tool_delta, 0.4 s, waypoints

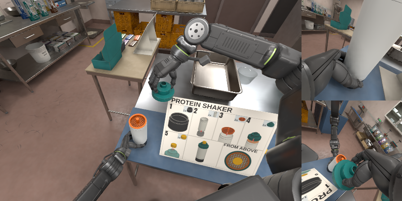R 46 327 365, 1 100 0, -95 1 -31, 48, tips 12 7 104, 18 67 105, 3 69 105, -11 63 102, -23 64 92. L -58 627 317, 76 50 41, 48 0 -88, 65, tips 14 -1 104, 18 -78 105, 4 -79 105, -10 -77 102, -23 -76 91. Base. Camera 662, 0 73 68, 100 0 0

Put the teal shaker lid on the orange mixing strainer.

R511596557499499441485t500518498i499489499m500494499r500499500l500500500 L497500501500500500485t499464495i499519500m500511500r500506500l500500500 B500500500
